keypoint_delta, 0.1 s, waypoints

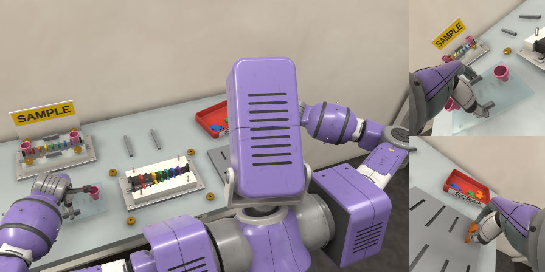R 239 902 924, 0 100 0, -33 0 94, 16, tips 15 25 124, 15 68 126, 6 44 74, -10 40 66. L -364 910 640, 0 100 0, 37 0 -93, 82, tips 15 2 124, 24 -96 125, 6 -96 125, -10 -43 56. Camera 953, 2 70 71, 100 -4 0

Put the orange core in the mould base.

R501499501496500502499501493t500505500i500494500m500499499r500500498 L500500499494501514504500488t500475500i499515501m500512500r500500500
